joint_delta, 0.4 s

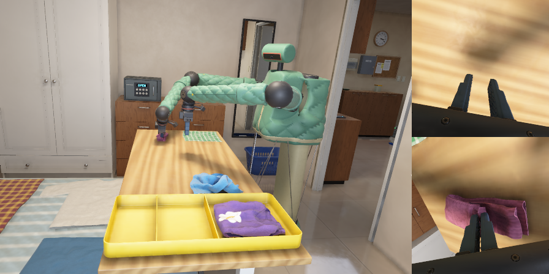R joints 96 7 -114 78 -92 102 -107, 829 31 28, 0 -57 -82, 6 82 -57, 4. L joints 110 62 -112 115 96 -82 50, 700 347 137, 0 1 -100, 1 100 1, 26. Torso joints 623. Base. Camera 855 1827 546, -17 -95 -28, -99 16 7

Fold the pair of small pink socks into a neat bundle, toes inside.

R502500501500502502499517 B500500500
